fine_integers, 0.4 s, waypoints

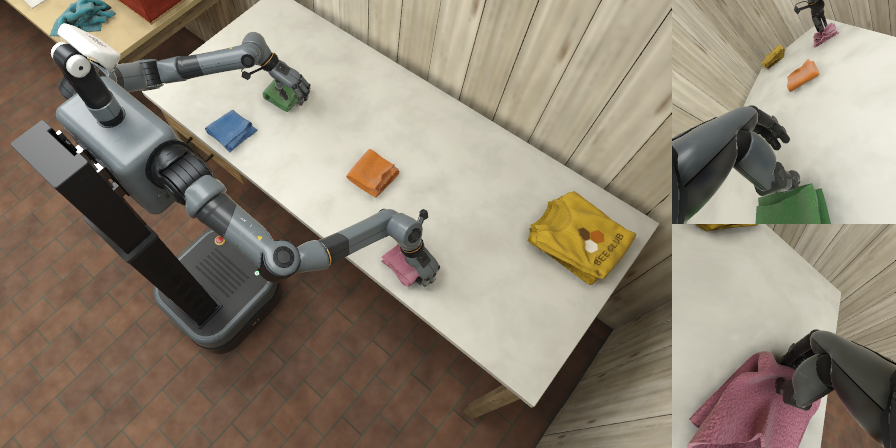R 400 -716 821, 2 20 -98, -4 -98 -21, 6, tips 18 41 119, 25 64 124, 6 64 124, -14 62 122. L 593 -12 884, 3 -11 -99, -32 94 -12, 44, tips 17 -17 123, 26 -77 125, 6 -77 125, -15 -77 121. Base. Camera -128 -928 2230, 30 32 -90, 66 -75 -4
39991,-71582,82094,-29342,576,-274,613,1820,4147,11913,2509,6416,12383,560,6404,12355,-1394,6234,12156,59260,-1207,88372,-5160,30786,-1857,4360,1663,-1681,12320,2628,-7697,12451,560,-7684,12485,-1529,-7711,12082,0,0,0

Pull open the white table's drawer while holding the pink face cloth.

39991,-70950,81716,-29292,579,-237,0,2120,6447,10813,2307,4301,11686,560,5236,11964,-1382,5809,12075,59305,-1258,88340,-5161,30791,-1846,4414,1650,-1687,12324,2597,-7706,12448,560,-7752,12480,-1522,-7633,12090,0,0,0
